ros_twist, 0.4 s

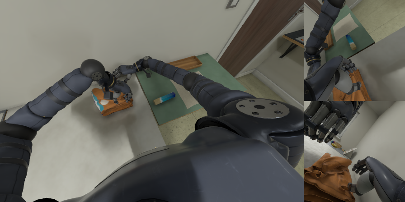R 598 -22 127, 4 64 -77, 5 77 64, 39, tips 15 21 124, 21 75 125, 4 75 125, -13 75 122, -28 77 109. L 420 1 174, -2 31 -95, -7 95 31, 37, tips 15 -21 124, 21 -73 125, 4 -73 126, -13 -73 122, -28 -75 110. Base. Head -25 60. Camera 111 -28 639, 45 -21 -87, -42 -91 0

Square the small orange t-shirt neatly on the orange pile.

right_twist: {linear: {x: -0.017, y: 0.055, z: -0.008}, angular: {x: 0.00, y: 0.00, z: 0.06}}
right_gripper: {position: 0.028}
right_thumb: {thumb_x: 0.001, thumb_y: 0.005, thumb_z: -0.001}
right_index: {index_x: 0.000, index_y: -0.006, index_z: -0.001}
right_middle: {middle_x: 0.000, middle_y: -0.005, middle_z: -0.001}
right_ring: {ring_x: 0.000, ring_y: -0.006, ring_z: 0.000}
right_little: {little_x: 0.000, little_y: -0.008, little_z: 0.000}
left_twist: {linear: {x: 0.000, y: 0.000, z: 0.000}, angular: {x: 0.00, y: 0.00, z: 0.00}}
left_gripper: {position: 0.037}
left_thumb: {thumb_x: 0.000, thumb_y: 0.000, thumb_z: 0.000}
left_index: {index_x: 0.000, index_y: 0.000, index_z: 0.000}
left_middle: {middle_x: 0.000, middle_y: 0.000, middle_z: 0.000}
left_ring: {ring_x: 0.000, ring_y: 0.000, ring_z: 0.000}
left_little: {little_x: 0.000, little_y: 0.000, little_z: 0.000}
cmd_vel: {linear: {x: 0.000, y: 0.000}, angular: {z: 0.000}}
head: {pan: 0.00, tilt: 0.00}
